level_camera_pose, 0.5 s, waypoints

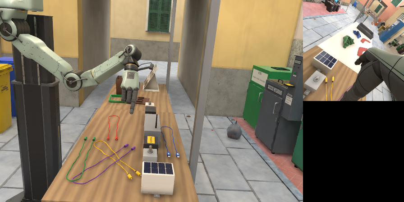R -63 364 1084, 0 100 0, 0 0 -100, 81, tips 20 -13 147, 20 121 150, 8 53 90, -14 48 80. Base. Camera 697, 2 29 96, 100 -7 0
R484591521500600500500500400081t500500500i500500500m500500500r500500500 B500500500

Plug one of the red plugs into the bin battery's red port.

Ri500504498 B361500503
